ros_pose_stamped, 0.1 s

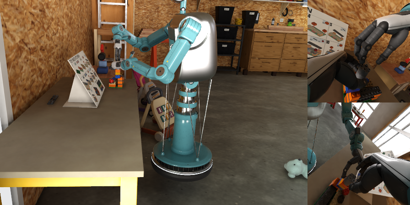R 493 -112 928, 0 0 -100, 6 100 0, 48, tips 15 16 125, 21 78 125, 4 78 125. L 496 -105 869, -6 -91 -42, -100 6 0, 36, tips 15 -22 124, 21 -72 125, 4 -74 125. Base. Camera 442 1774 1223, -11 -95 -31, -99 10 5
right_pose: {position: {x: 0.4933, y: -0.1121, z: 0.9284}, orientation: {x: -0.032, y: -0.999, z: 0.002, w: 0.001}}
right_gripper: {position: 0.0478}
right_thumb: {thumb_x: 0.0148, thumb_y: 0.0155, thumb_z: 0.1246}
right_index: {index_x: 0.0210, index_y: 0.0784, index_z: 0.1254}
right_middle: {middle_x: 0.0039, middle_y: 0.0784, middle_z: 0.1251}
left_pose: {position: {x: 0.4963, y: -0.1046, z: 0.8688}, orientation: {x: 0.576, y: -0.615, z: 0.369, w: 0.392}}
left_gripper: {position: 0.0356}
left_thumb: {thumb_x: 0.0154, thumb_y: -0.0223, thumb_z: 0.1239}
left_index: {index_x: 0.0212, index_y: -0.0723, index_z: 0.1251}
left_middle: {middle_x: 0.0041, middle_y: -0.0737, middle_z: 0.1250}
base: {forward: 0.0000, left: 0.0000, turn_left: 0.000}

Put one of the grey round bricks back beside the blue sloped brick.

right_pose: {position: {x: 0.4933, y: -0.1123, z: 0.9282}, orientation: {x: -0.032, y: -0.999, z: 0.002, w: 0.001}}
right_gripper: {position: 0.0483}
right_thumb: {thumb_x: 0.0146, thumb_y: 0.0147, thumb_z: 0.1243}
right_index: {index_x: 0.0210, index_y: 0.0784, index_z: 0.1253}
right_middle: {middle_x: 0.0040, middle_y: 0.0784, middle_z: 0.1250}
left_gripper: {position: 0.0226}
left_thumb: {thumb_x: 0.0158, thumb_y: -0.0287, thumb_z: 0.1229}
left_index: {index_x: 0.0213, index_y: -0.0680, index_z: 0.1246}
left_middle: {middle_x: 0.0040, middle_y: -0.0712, middle_z: 0.1245}
base: {forward: 0.0002, left: 0.0001, turn_left: 0.000}
